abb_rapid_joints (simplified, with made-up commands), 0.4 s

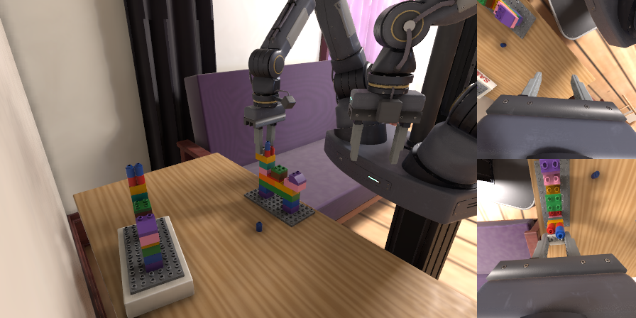R joints -29 34 -13 107 -16 47 100, 426 -100 158, 0 0 -100, 94 34 0, 31. L joints 16 5 34 124 -26 61 -90, 321 179 235, 0 0 -100, -85 53 0, 59. Torso joints 487. Base. Camera 721 558 455, -29 -86 -42, -95 32 -1
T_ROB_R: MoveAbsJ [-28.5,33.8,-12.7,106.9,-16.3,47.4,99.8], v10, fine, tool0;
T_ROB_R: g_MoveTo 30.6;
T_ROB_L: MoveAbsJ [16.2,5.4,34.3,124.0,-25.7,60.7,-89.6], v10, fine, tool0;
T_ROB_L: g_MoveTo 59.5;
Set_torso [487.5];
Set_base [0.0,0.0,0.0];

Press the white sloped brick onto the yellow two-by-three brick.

T_ROB_R: MoveAbsJ [-28.5,33.9,-12.7,106.9,-16.3,47.3,99.8], v10, fine, tool0;
T_ROB_R: g_MoveTo 45.6;
T_ROB_L: MoveAbsJ [16.2,5.5,34.3,124.0,-25.7,60.7,-89.6], v10, fine, tool0;
Set_base [-0.1,-0.1,0.0];
